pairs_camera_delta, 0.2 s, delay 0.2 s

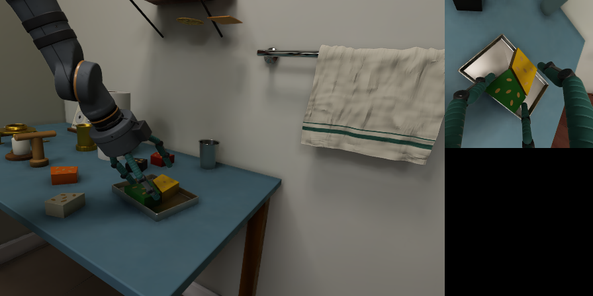R -185 87 649, 28 72 63, 59 -65 48, 109. Camera 324, 8 -96 -26

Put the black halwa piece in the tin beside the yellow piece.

position x=-8 y=-21 z=+12 rotation rx=-0.9 ry=-3.0 rz=-0.2
